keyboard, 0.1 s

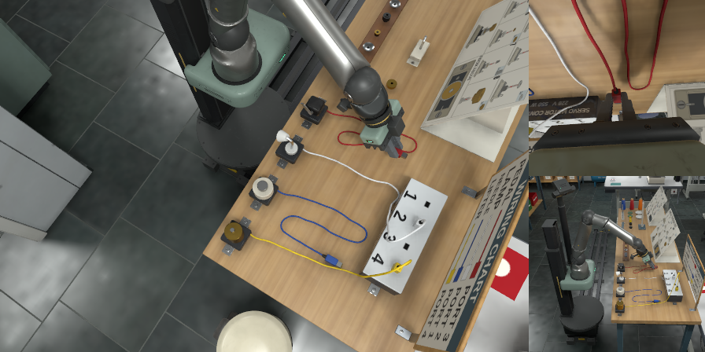R 251 892 380, 47 84 -29, 51 1 86, 15. Base. Camera 942, -7 94 34, 100 7 0

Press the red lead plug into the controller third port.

> a12 r15 s13 k3 q5 j1 x15
